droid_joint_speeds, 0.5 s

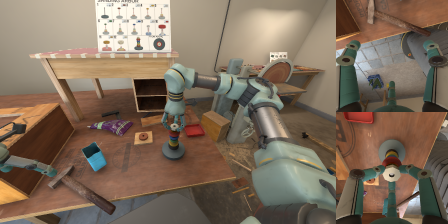R joints 105 47 -91 106 -118 120 59, 471 -243 944, 0 0 -100, -76 65 0, 36, tips 0 -26 146, 22 13 146, -23 13 146. L joints 110 56 -85 118 -117 130 -71, 398 269 986, 0 0 -100, 0 -100 0, 142, tips 0 82 147, 71 -41 147, -71 -41 147. Torso joints 245. Base. Head -25 33. Camera 106 -37 1301, 76 -35 -55, -42 -91 0

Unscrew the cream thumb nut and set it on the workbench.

[0.16, -0.02, -0.23, -0.01, 0.18, -0.18, -2.01, 0.86, 0.000, 0.008, -0.002, -0.006, -0.004, -0.004, 0.006, -0.003, -0.004, 0.00, 0.00, 0.00, 0.00, 0.00, 0.00, 0.00, 0.00, 0.000, 0.000, 0.000, 0.000, 0.000, 0.000, 0.000, 0.000, 0.000, 0.000, 0.000, 0.000, 0.000, 0.00, 0.00]
